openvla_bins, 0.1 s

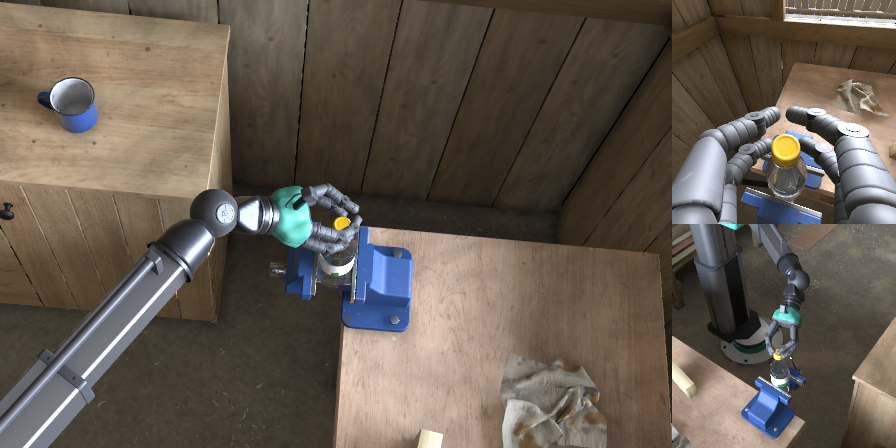R 20 -7 1664, 83 4 56, 22 89 -39, 4, tips 18 -10 144, 18 10 144, -18 22 147, -18 -19 146. Camera 2679, 7 -41 -91

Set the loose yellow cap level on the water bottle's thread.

128 129 128 127 137 147 0 128 128 128 128 128 128 128 128 128 128 128 128
